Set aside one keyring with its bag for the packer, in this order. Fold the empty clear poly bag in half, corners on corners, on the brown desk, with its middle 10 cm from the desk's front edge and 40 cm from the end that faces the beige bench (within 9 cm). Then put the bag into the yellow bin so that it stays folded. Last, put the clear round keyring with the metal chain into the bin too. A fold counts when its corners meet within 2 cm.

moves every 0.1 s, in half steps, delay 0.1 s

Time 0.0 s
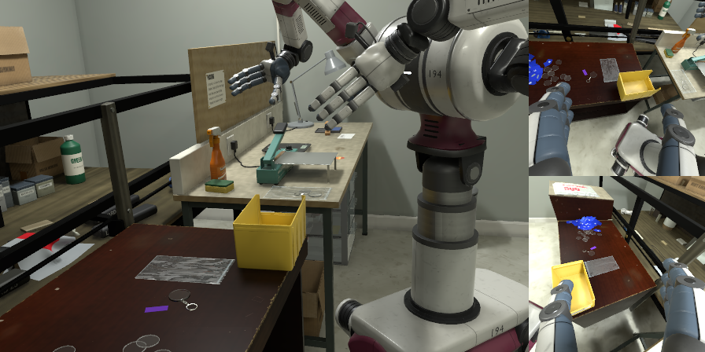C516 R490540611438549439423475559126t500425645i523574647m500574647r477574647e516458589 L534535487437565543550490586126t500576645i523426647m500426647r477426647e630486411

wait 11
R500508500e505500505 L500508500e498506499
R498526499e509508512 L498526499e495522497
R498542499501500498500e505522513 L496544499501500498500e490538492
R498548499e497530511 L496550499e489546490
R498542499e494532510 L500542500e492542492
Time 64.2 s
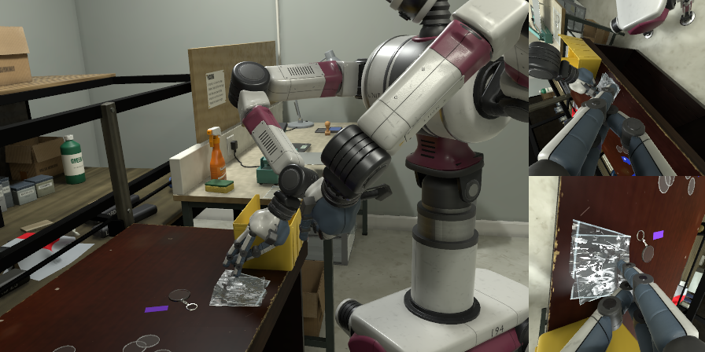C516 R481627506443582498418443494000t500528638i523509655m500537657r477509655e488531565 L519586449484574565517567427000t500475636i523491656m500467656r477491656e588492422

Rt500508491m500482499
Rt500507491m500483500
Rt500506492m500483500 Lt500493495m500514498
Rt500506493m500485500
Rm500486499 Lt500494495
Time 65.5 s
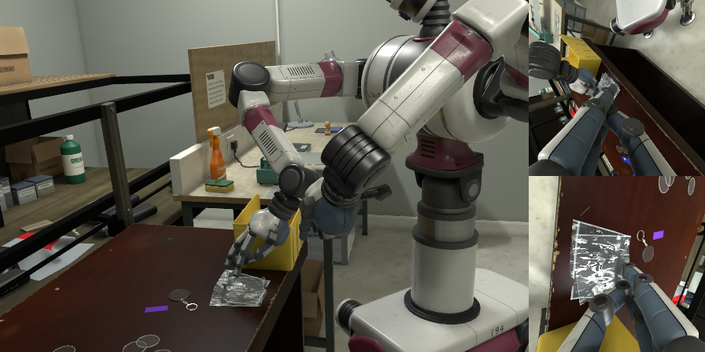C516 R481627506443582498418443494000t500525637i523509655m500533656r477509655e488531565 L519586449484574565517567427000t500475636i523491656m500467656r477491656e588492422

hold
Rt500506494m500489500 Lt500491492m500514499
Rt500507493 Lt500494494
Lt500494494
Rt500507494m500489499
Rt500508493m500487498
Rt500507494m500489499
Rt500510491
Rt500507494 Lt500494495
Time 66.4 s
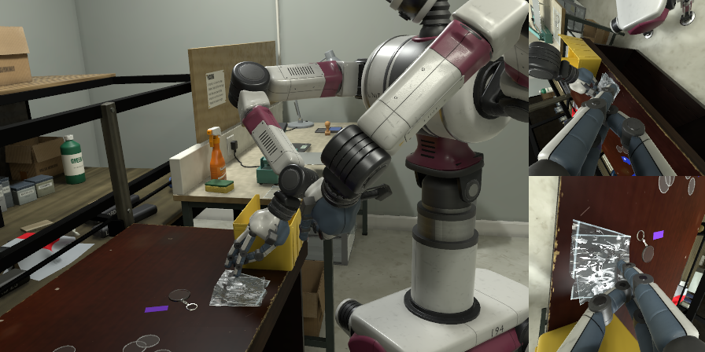C516 R481627506443582498418443494000t500524636i523509655m500532656r477509655e488531565 L519586449484574565517567427000t500475636i523491656m500467656r477491656e588492422

Rt500507494
Lt500493494m500514498
Rt500506495 Lt500494496
Rt500507494 Lt500493494
Lt500493495
Rt500509491 Lt500495495m500514499
Rt500506494
R498504500500504498500t500507494
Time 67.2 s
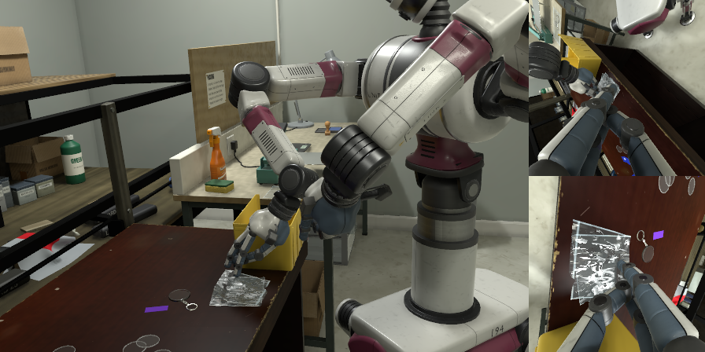C516 R481627506443582498418443494000t500525636i523509655m500533656r477509655e488531565 L519586449484574565517567427000t500474636i523491656m500467656r477491656e588492422

R496512501499510496500t500508494e500518502 Lm500514500
R492522502499518494500t500506495m500489499
R488530503496524493500
R490534502496524493500t500507494 Lm500515499
R492534500497518495500t500505495 Lm500517498
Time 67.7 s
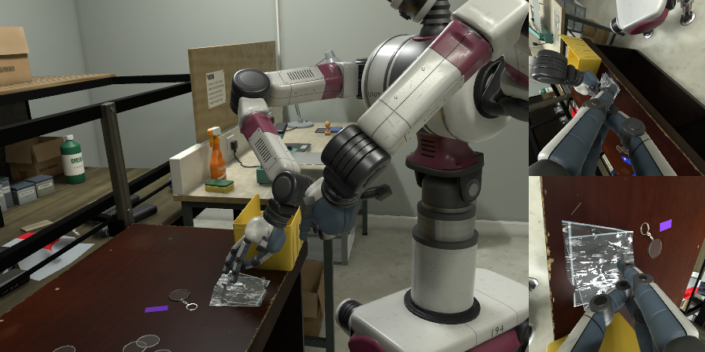C516 R479632506447585504416447507000t500525636i523509655m500533656r477509655e489536565 L519586449484574565517567427000t500476636i523491656m500467656r477491656e588492422

R496532499499510496500t500506494m500489500 Lm500514498
R500528500t500507493 Lt500493494m500514498
R499522502500498500500t500507494m500487500 Lt500493495
R495512505498492500500t500508494m500485499 Lt500493494m500513499
R494504508498488500500t500511493m500483499 Lt500494495
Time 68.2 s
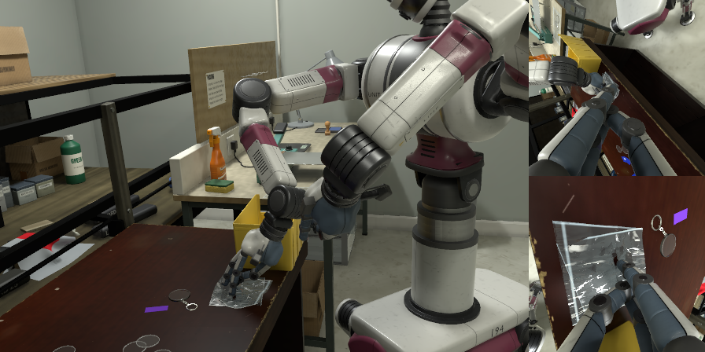C516 R478639507449586507415449512000t500525636i523510655m500533657r477509655e489541563 L519586449484574565517567427000t500475636i523491656m500468656r477491656e588492422

R492502510500484500500t500511494 Lt500494494
R492502510500484500500t500513492m500484500 Lt500495495
R492502510500484500500t500510493m500481499
R492502510500486500500t500512492m500480499
R490502509500486500500t500511492m500480499
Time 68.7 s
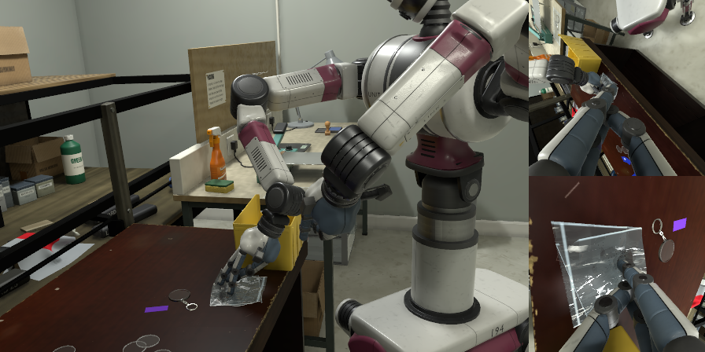C516 R477639509448586499414448501000t500527638i523510655m500537657r477510655e488539568 L519586449484574565517567427000t500475636i523491656m500468656r477491656e588492422

R494494508500490500500t500512492i500499500
R497480505t500512491 Lt500494496
R501464498500498500500t500511492e495478512
R507452494e496472509 Lt500492494m500514498
R511450493t500511492m500477499e499470504
